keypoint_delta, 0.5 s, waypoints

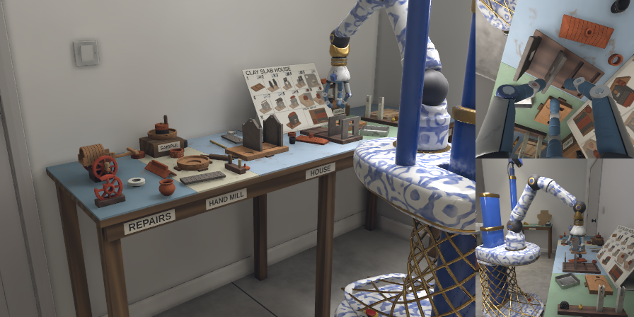R 382 306 1692, 0 100 0, -59 0 81, 35, tips 0 -25 147, 22 13 147, -22 12 146. Base. Camera 442, -1 29 96, 100 3 0

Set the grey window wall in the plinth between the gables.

R501544496499500499498500498t500499500i500500500m500500500
